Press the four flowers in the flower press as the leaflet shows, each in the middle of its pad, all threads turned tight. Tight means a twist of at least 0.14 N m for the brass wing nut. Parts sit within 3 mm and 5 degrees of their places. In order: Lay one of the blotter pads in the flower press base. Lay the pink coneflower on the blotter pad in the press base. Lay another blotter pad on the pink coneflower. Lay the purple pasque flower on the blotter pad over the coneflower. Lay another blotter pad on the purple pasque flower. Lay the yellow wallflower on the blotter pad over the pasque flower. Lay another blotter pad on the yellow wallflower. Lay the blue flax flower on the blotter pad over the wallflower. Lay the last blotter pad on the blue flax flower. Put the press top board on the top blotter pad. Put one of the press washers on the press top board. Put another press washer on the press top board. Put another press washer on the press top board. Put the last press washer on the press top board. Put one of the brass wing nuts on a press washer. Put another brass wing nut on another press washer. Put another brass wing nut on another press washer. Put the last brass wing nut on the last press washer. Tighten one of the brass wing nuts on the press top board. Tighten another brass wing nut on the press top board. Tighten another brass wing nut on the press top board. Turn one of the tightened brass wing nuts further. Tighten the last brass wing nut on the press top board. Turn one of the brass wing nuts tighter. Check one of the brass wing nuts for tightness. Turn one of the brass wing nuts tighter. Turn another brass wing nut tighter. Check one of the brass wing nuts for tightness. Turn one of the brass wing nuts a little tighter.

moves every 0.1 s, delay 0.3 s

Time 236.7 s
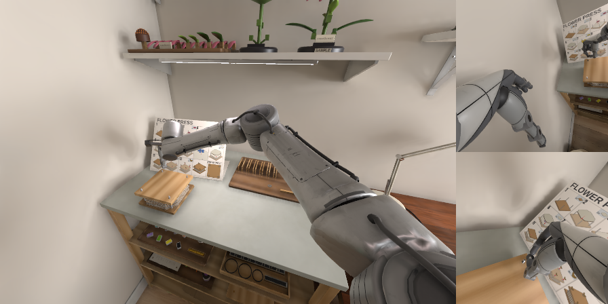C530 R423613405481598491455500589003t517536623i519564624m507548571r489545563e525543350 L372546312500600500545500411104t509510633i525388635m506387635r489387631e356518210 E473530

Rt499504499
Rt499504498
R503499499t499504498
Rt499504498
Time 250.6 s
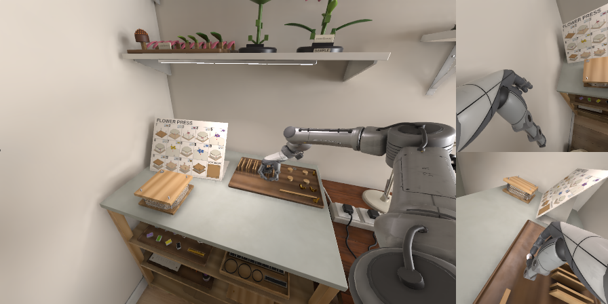C530 R548628397493598480405500532003t517537623i519565624m507547571r489545563e613547329 L372546312500600500545500411104t509510633i525388635m506387635r489387631e356518210 E473530

R448484488502502501500
R448484488502502501500m500500501r500500501
R447485489502503501500e480493514
R447486490502504501500e476492516
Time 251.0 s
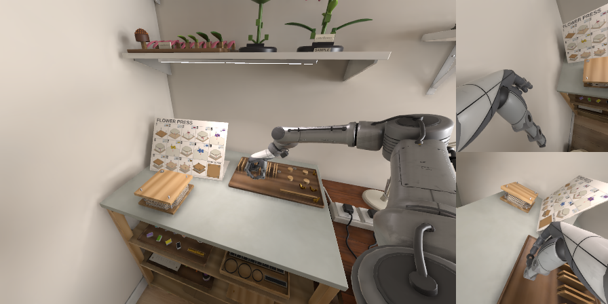C530 R529621393492598482406499534003t517537623i519565624m507547571r489545563e610543331 L372545312500600500545500411104t509510633i525388635m506387635r489387631e356518210 E473530

R447486490501504501500t501505498
R447487490501504501500t501506498i501495498m500500499r500500499
R447488491501504501500i501494498m500501498r500501498
R447488491501505501500i501495498
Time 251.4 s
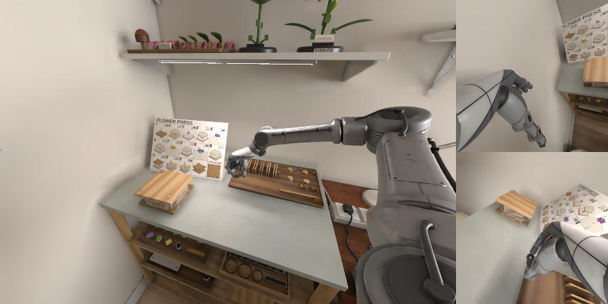C530 R507616389491598485408497538003t517537623i519565624m507547572r489545564e603540336 L372546312500600500545500411104t509510633i525388635m506387635r489387631e356518210 E473530

R447490491500506501500i501494497m500501498r500501498e463497517
R447490491500507501500t501507498i501493497m500500498
R447491491500507501500t501508497i501492496r500500498
R447493491500507501500t501508497
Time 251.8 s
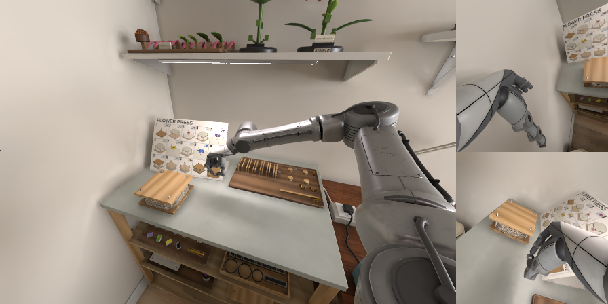C530 R484611385490598486410497544003t517537622i519565624m507548570r489546562e591539343 L372546312500600500545500411104t509510633i525388635m506387635r489387631e356518210 E473530

R447494491499508501500m500500499
R447495492499509501500
R447497491499509501500e452507509
R447499490499509500500
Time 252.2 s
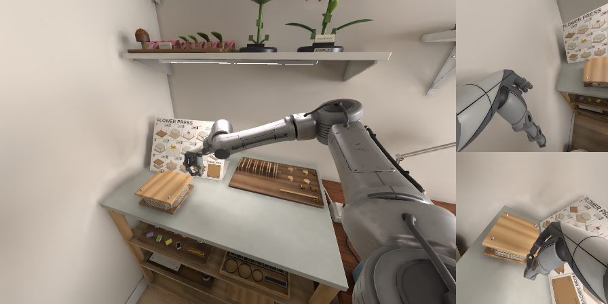C530 R461608382488598486415497553003t517537623i519565624m507548568r489546560e575539349 L372546312500600500545500411104t509510633i525388635m506387635r489387631e356518210 E473530

R448501490499509500500
R449504490499509500500
R453507491499509501500
R458508491499508501500e456511496
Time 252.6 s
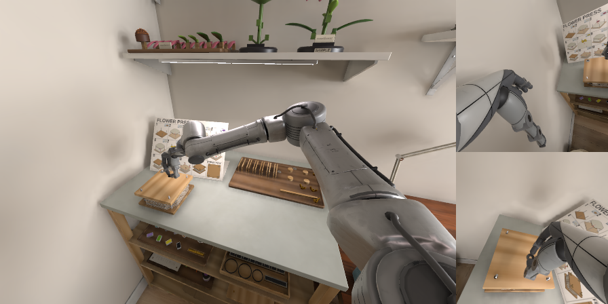C530 R439607378486598486422498563003t517537623i519565624m507548568r489546560e555541353 L372546312500600500545500411104t509510633i525388635m506387635r489387631e356518210 E473530

R467508492499507500500
R476507493500505500500
R486505495500503500500t501507498i501493497
R493504497500502500500t501505498i500496498
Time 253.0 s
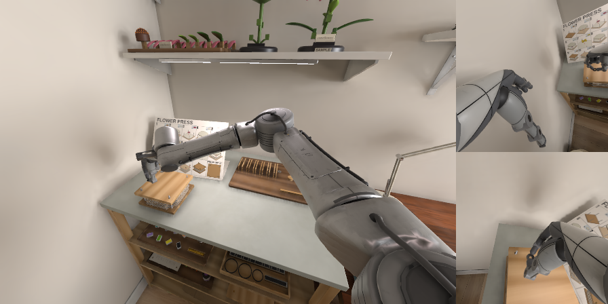C530 R419610374484598485430500572003t517537623i519565624m507548568r489546560e535545353 L372545312500600500545500411104t509510633i525388635m506387635r489387631e356517210 E473530

Rt501504499m500500502r500500502
Rm500500503r500499503
Rm500499503
Rm500499502
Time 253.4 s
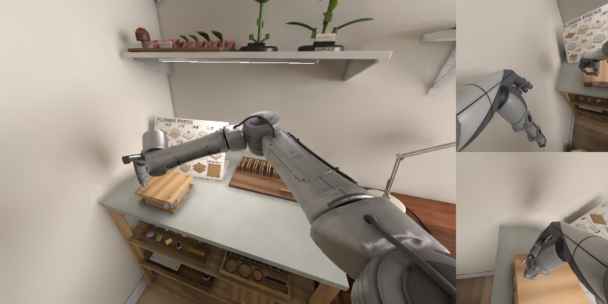C530 R413612373484598485434501575004t517537623i518565624m507548568r489546560e527547351 L372545312500600500545500411104t509510633i525388635m506387635r489387631e357517210 E473530

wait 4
R503499500
hold
hold
hold
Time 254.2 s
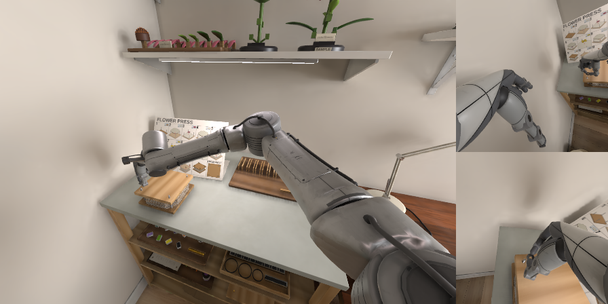C530 R413612373484598485434500575003t517537623i518565624m507547571r489545563e527548351 L372545312500600500545500411104t509510633i525388635m506387635r489387631e357517210 E473530

R500501499
R499504499
R498507498
R497508498
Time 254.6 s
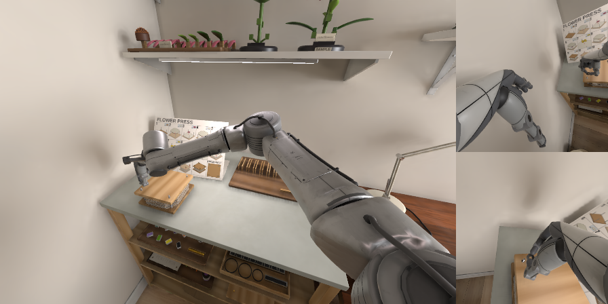C530 R413612373484598485434500575003t517537623i518565624m507547571r489545563e527548351 L372545312500600500545500411104t509510633i525388635m506387635r489387631e357517210 E473530

R498508498
R500507498
R501506499
R502505499
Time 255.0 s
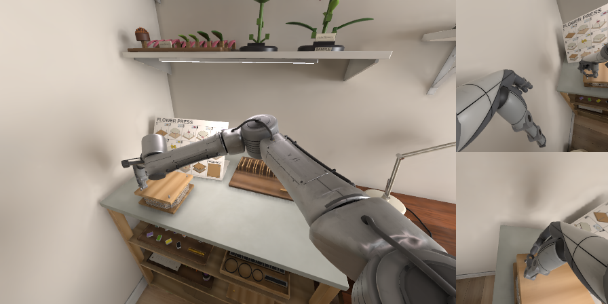C530 R412615373484598485433500575003t517537623i518565624m507547571r489545563e526550351 L372545312500600500545500411104t509510633i525388635m506387635r489387631e357517210 E473530

R502505499
R501506499
R501506499m500500501r500500501
Rt501504498i501495498
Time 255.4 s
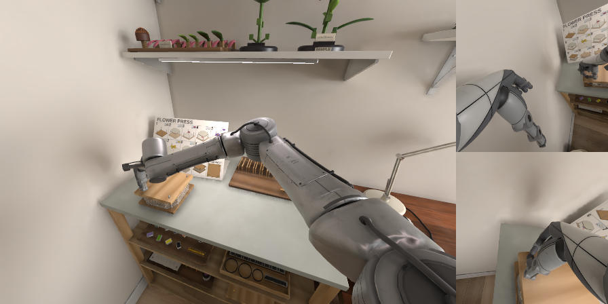C530 R411618372484598485434500575003t517537623i518565624m507547571r489545563e525552351 L372545312500600500545500411104t509510633i525388635m506387635r489387631e357517210 E473530

R502500500t501503499i501496499
hold
hold
hold
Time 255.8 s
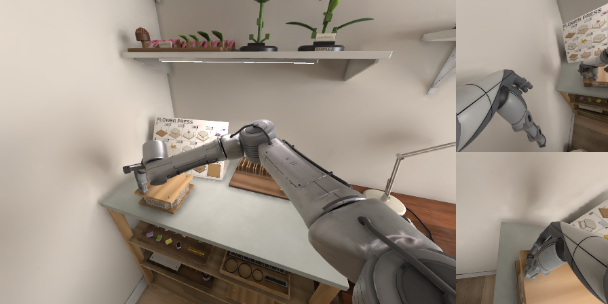C530 R411620372484598485434500575002t518538622i519565624m507547572r489545564e525554351 L372545312500600500545500411104t509510633i525388635m506387635r489387631e357517210 E473530

Rt500502499i500497498
Rt500501500i500499500
Rt500499500i500501500
hold
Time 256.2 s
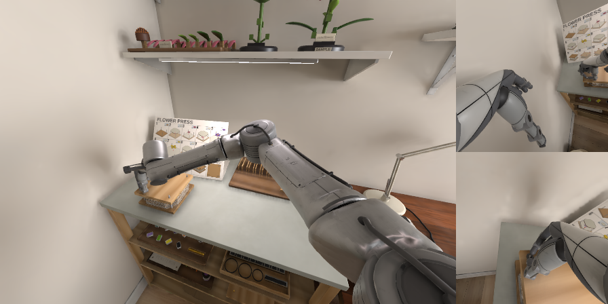C530 R411620372484598485434500575002t518538622i519565624m507547572r489545564e525554351 L372545312500600500545500411104t509510633i525388635m506387635r489387631e357517210 E473530

Rt500498500i500502500
R501499499t499496500i499503500m500500502r500499502
Rt499493500i499506500m500500505r500499504
Rm500500506r500499505
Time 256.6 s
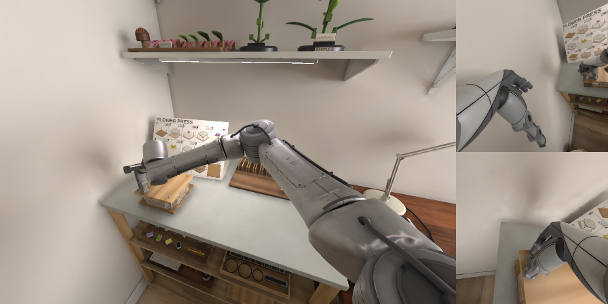C530 R412620373484598485434500575003t517537622i519566624m507547572r489545564e525554351 L372545312500600500545500411104t509510633i525388635m506387635r489387631e357517210 E473530

Rm500500505r500499505
hold
Rm500500502
hold
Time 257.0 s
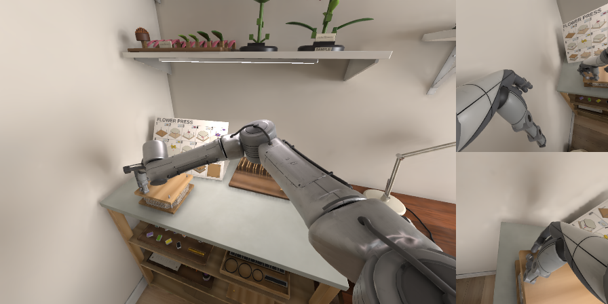C530 R411620372484598485434500575013t516531622i518572624m507547577r489544569e525554351 L372545312500600500545500411104t509510633i525388635m506387635r489387631e357517210 E473530

hold
R501498500
R501496500
R502491499
R503486499
R505481501e501487500
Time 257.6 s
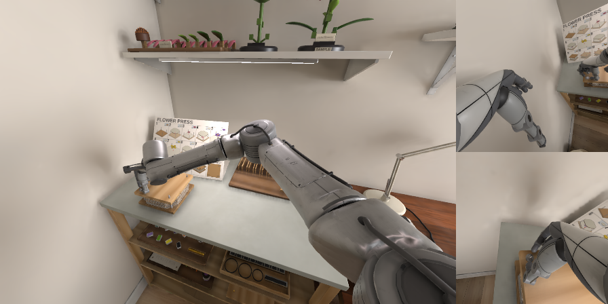C530 R411620373484598485434500575014t516530622i518572624m507547580r489543571e525554351 L372545312500600500545500411104t509510633i525388635m506387635r489387631e357517210 E473530

R507480502e503485500
R507482502
R507487502
R504492501
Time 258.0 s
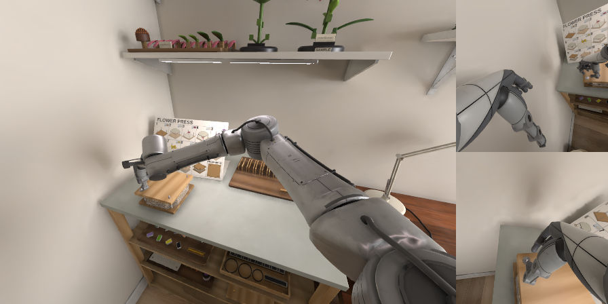C530 R412615373484598485434500575014t516530622i518572624m507547580r489543571e526551351 L372546312500600500545500411104t509510633i525388635m506387635r489387631e357518210 E473530

hold
hold
hold
hold
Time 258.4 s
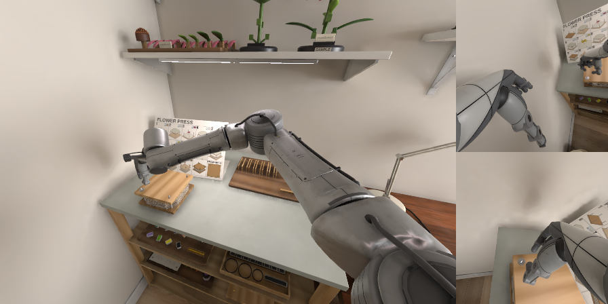C530 R414610374484598485434500575014t516530622i518572624m507547580r489543571e528546351 L372545312500600500545500411104t509510633i525388635m506387635r489387631e356517210 E473530

R507498501500502501500t500498500i500502500
R513497503500505501500
R524496506500510500500
R533495508500513500500
R542494512500516500500e530496504
R547494513500518500500e531495503
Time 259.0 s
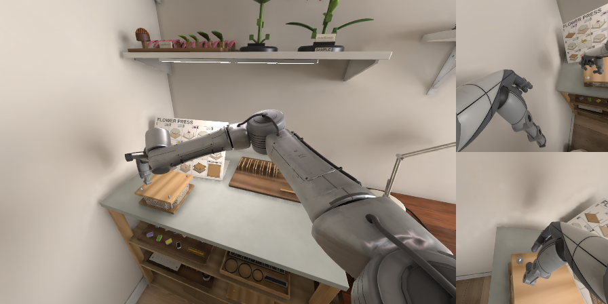C530 R416609375483598486436500577016t516529622i518574624m507547580r489543571e531546352 L372545312500600500545500411104t509510633i525388635m506387635r489387631e357517210 E473530

R549496514500520500500e532496502
R549498514500520499500e529496500
R548498514500519499500
R548500514500519499500
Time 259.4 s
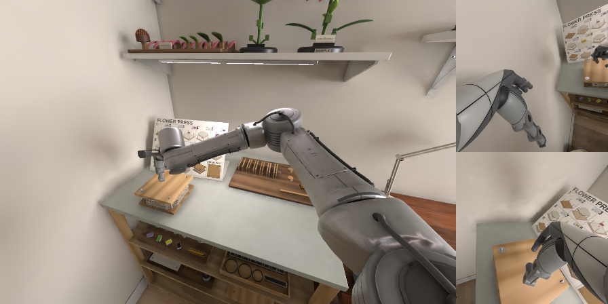C530 R432608379480597490455499589016t516528622i518574624m507547580r489543571e543546353 L372546312500600500545500411104t509510633i525388635m506387635r489387631e356518210 E473530

R549500514500519499500
R549500514499520499500e526497497
R549501514499520500500e525495496
R549502514500520499500
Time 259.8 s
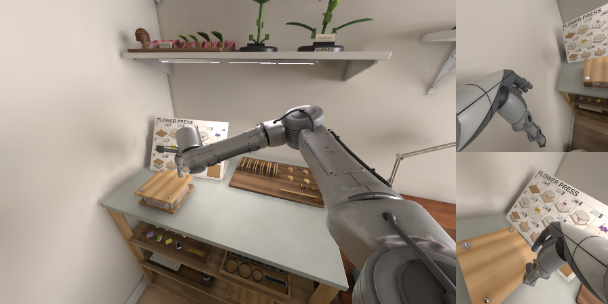C530 R452607386478598497482499598016t516528622i518574624m507547580r489543571e557544353 L372545312500600500545500411104t509510633i525388635m506387635r489387631e356518210 E473530

R549503514500520499500
R548502514500519499500
R548503514500519499500e519499495
R548503513500520499500e519497494
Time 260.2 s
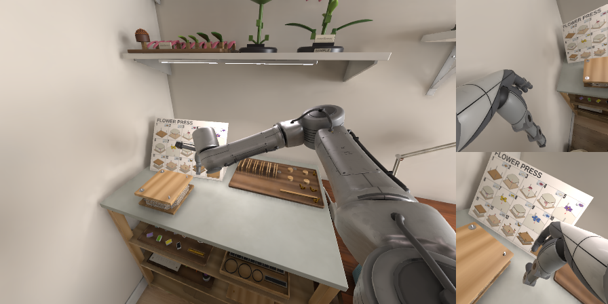C530 R472608392478597503511500599016t516528622i518574624m507547580r489543571e568543351 L372546312500600500545500411104t509510633i525388635m506387635r489387631e356518210 E473530

R548504513500520500500e518499494
R548504514500519500500
R548503514500519499500
R548505514499520499500
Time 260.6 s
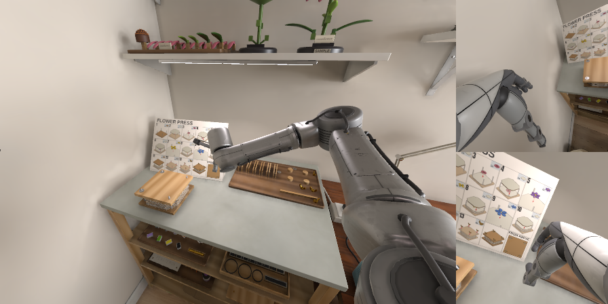C530 R492610398480598509538500592016t516528622i518574624m507547580r489543571e578543349 L372546312500600500545500411104t509510633i525388635m506387635r489387631e356518210 E473530

R547505514500520500500
R547506514500520500500e511500495
R547505513500519499500e508499496
R547505513500519499500e508500496
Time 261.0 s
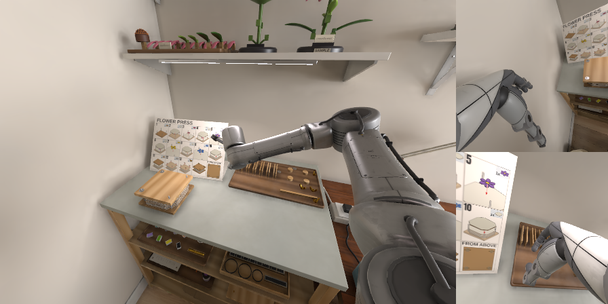C530 R512612405483598514563500578016t516528622i518574624m507547580r489543571e586543346 L372546312500600500545500411104t509510633i525388635m506387635r489387631e356518210 E473530

R547506514500520499500
R547507514500520499500
R546508514500519500500
R546508513501519500500
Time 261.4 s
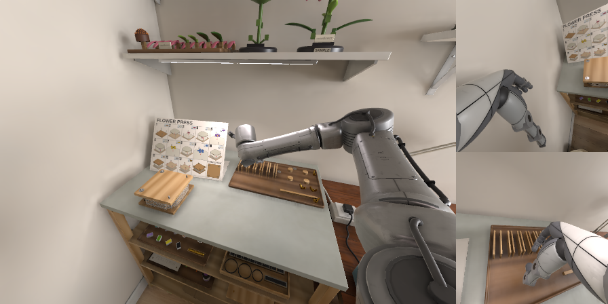C530 R532614411487598518582500557016t516528622i518574624m507547580r489543571e592543343 L372546312500600500545500411104t509510633i525388635m506387635r489387631e356518210 E473530

R546508513501520499500
R546508513500520499500e497504502
R546509514500519500500
R545509514501519500500
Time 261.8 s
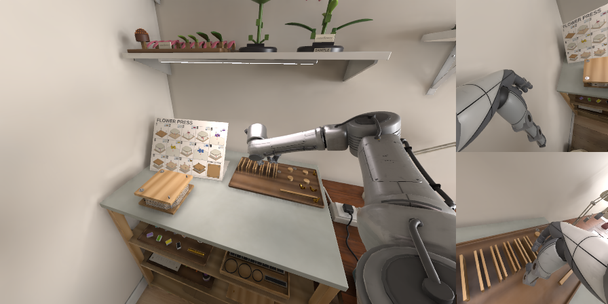C530 R552618417493598520595501531016t516528622i518574624m507547580r489543571e596545341 L372546312500600500545500411104t509510633i525388635m506387635r489387631e356518210 E473530

R544511513500519499500
R542511512500518499500
R538511511501517499500
R533509510501515499500
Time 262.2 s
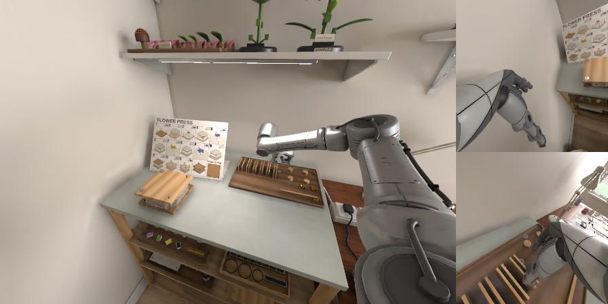C530 R572622424499598522600501503016t516528622i518574624m507547580r489543571e596547341 L372545312500600500545500411104t509510633i525388635m506387635r489387631e356518210 E473530

R526508507500512499500
R520506505500509500500
R513504503501506500500
R508502501501503499500e492503505
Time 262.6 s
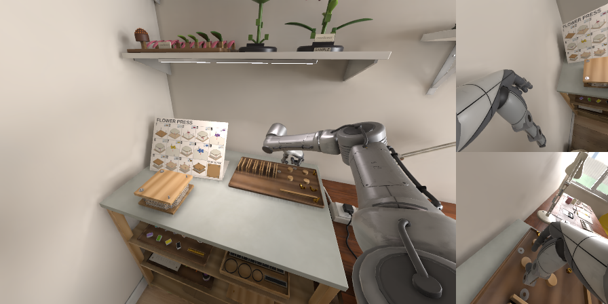C530 R588627429505598521598500478016t516528622i518574624m507547580r489543571e592553344 L372545312500600500545500411104t509510633i525388635m506387635r489387631e356518210 E473530

R503500500
hold
hold
hold
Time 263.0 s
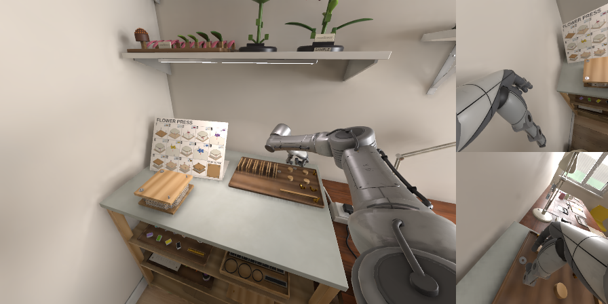C530 R595630431507598520595500469016t516528622i518574624m507547580r489543571e589556345 L372545312500600500545500411104t509510633i525388635m506387635r489387631e356518210 E473530

R500499498500501500500
hold
hold
R500498499
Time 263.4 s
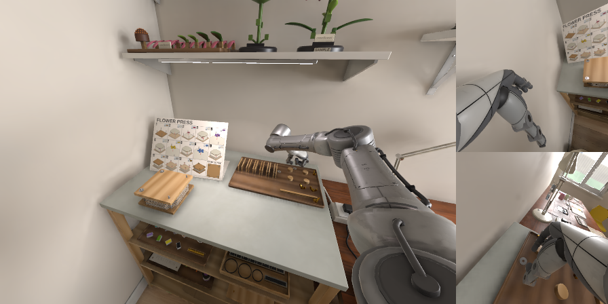C530 R595630431507598521595500469016t516528622i518574624m507547580r489543571e589556345 L372545312500600500545500411104t509510633i525388635m506387635r489387631e356518210 E473530

R500499499
R500501500
R501505501
R503509503
R503512504500499500500
R502513502
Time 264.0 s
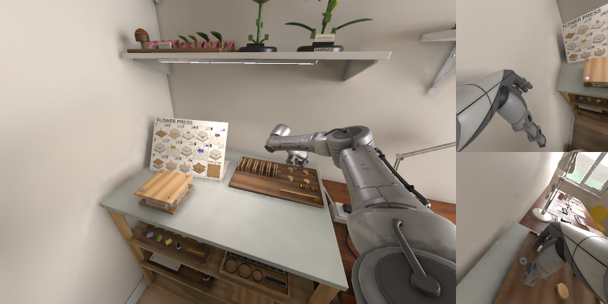C530 R595630431507598520595500468016t516528622i518574624m507547580r489543571e588556346 L372545312500600500545500411104t509510633i525388635m506387635r489387631e356518210 E473530

R501512500
R501508499501500500500
R500505499
hold
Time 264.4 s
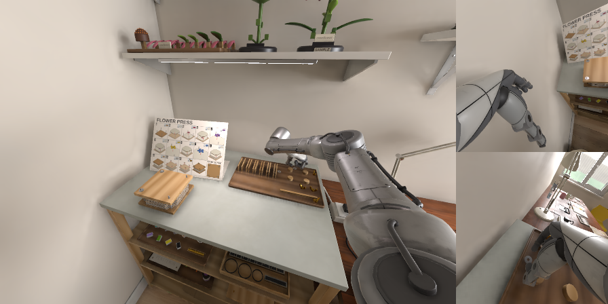C530 R596635433507598520595500469016t516528622i518574624m507547580r489543571e585560347 L372545312500600500545500411104t509510633i525388635m506387635r489387631e356518210 E473530

hold
Ri499500500
hold
Rt501502500i500498500
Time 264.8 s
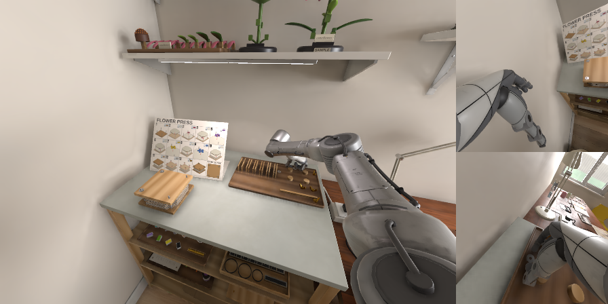C530 R596638433507598521595500469016t516528622i518574624m507547580r489543571e585562347 L372545312500600500545500411104t509510633i525388635m506387635r489387631e356518210 E473530

R499500498t501505500i501495500
hold
Rt501505500i501495500
Rt501505500i500495500
Rt501505500
Rt501505500i500496500
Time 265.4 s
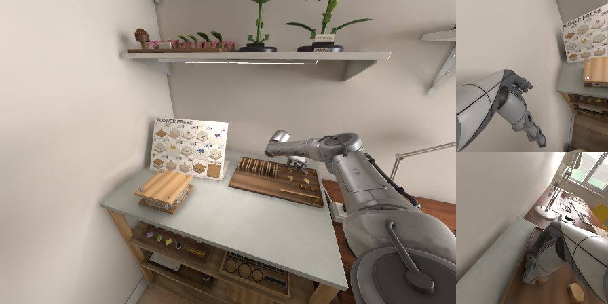C530 R596638433507598521595500469011t517532622i518570623m507547580r489543571e585562347 L372545312500600500545500411104t509510633i525388635m506387635r489387631e356518210 E473530

Rt501504500i501496500
Rt500500501i500501500
Rt500503499i500498499
Rt501506498i501495498m500500497r500501497
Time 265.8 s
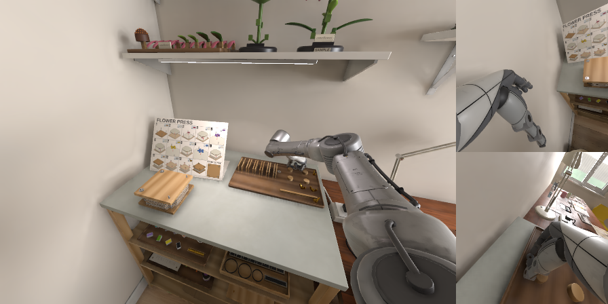C530 R596638433507598521595500469003t517537622i518566623m507547580r489543571e585562347 L372545312500600500545500411104t509510633i525388635m506387635r489387631e356518210 E473530

Rt500507497i501492497r500500497
Rt500507497m500500496r500500497
Rt501508497m500500497r500500497
Rt501507498i501493498m500500497r500500497
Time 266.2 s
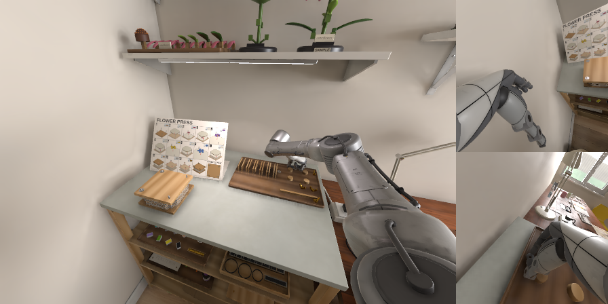C530 R596638433507598521595500469003t518538622i519566623m507547579r489544570e585562347 L372545312500600500545500411104t509510633i525388635m506387635r489387631e356518210 E473530

Rt501508497i502492497m500500497r500500497
Rt501508497m500500497r500501497
R500499499t501508497i501492497m500500497r500501497
R500498499t501508497m500500497r500501497
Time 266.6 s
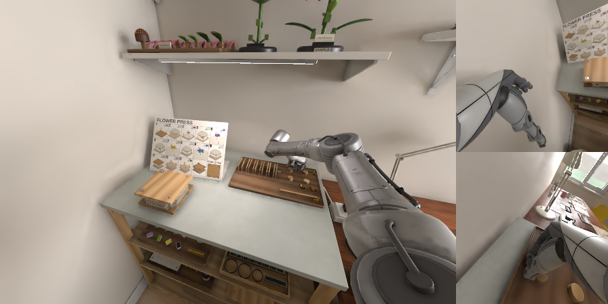C530 R596638433507598521595500469003t517537622i518565623m507547575r489544566e585562347 L372545312500600500545500411104t509510633i525388635m506387635r489387631e356518210 E473530

R500496499t501507498i501493497m500500497
R500493499t501505499i501496498m500501497r500501498
R500488498t501504499m500501500r500501500
R500484498r500500502
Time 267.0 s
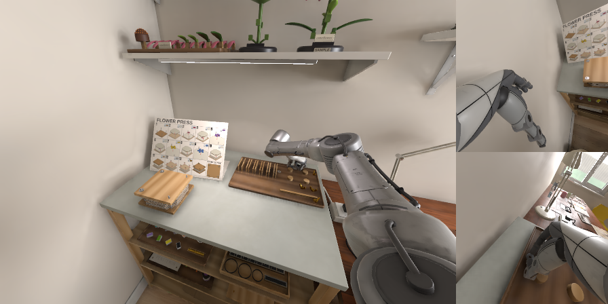C530 R596638433507598521595500469003t517537622i518565624m507547571r489545562e585562347 L372545312500600500545500411104t509510633i525388635m506387635r489387631e356518210 E473530

R501483498m500500503
R501483499
R500486499
R499490499
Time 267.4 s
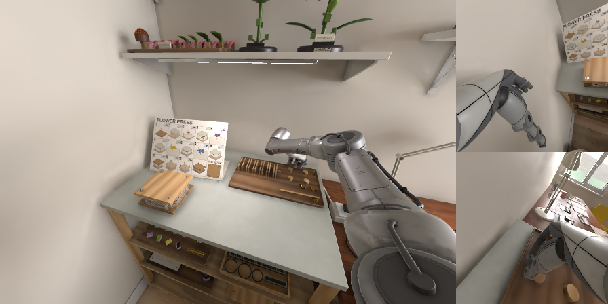C530 R596634433507598521595500469003t517538623i519565624m507548570r489546562e586560346 L372545312500600500545500411104t509510633i525388635m506387635r489387631e356518210 E473530

R500494498
R500497498
hold
hold
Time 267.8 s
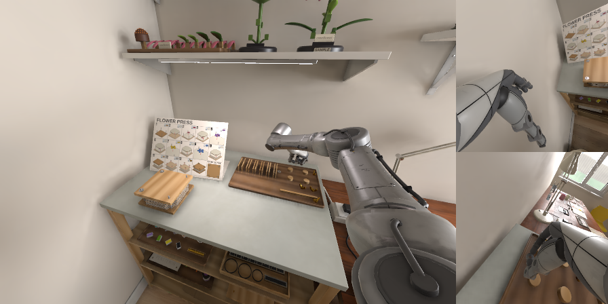C530 R596629433507598521595500469003t517538623i519565624m507548572r489545563e587557346 L372545312500600500545500411104t509510633i525388635m506387635r489387631e356518210 E473530

hold
hold
R499499498
hold
R499498498
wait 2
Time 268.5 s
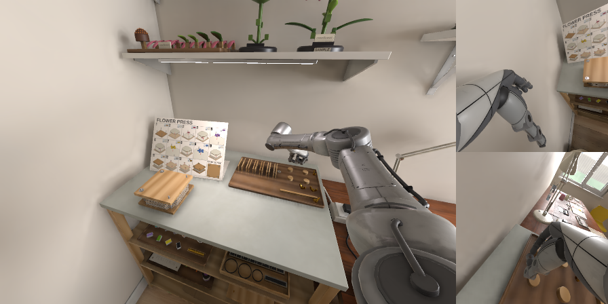C530 R596628433507598521595500469003t517538623i519565624m507548572r489545563e587557346 L372545312500600500545500411104t509510633i525388635m506387635r489387631e356518210 E473530

R494497497500498500500
R487494495500496500500
R476490491500492500500e504489498
R466487488499488501500e505484497
R456485485499485501500r500500501
